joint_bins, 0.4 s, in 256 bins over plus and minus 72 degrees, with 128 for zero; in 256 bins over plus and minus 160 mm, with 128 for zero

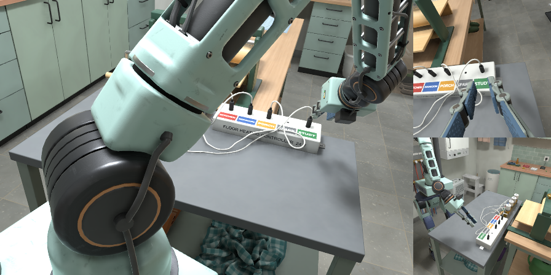R joints 32 36 11 108 86 29 54, 658 -95 149, 68 32 -66, 42 -91 -1, 25. Torso joints 361. Base. Camera -147 -200 538, 74 39 -55, 51 -85 8

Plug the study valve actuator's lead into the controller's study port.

done
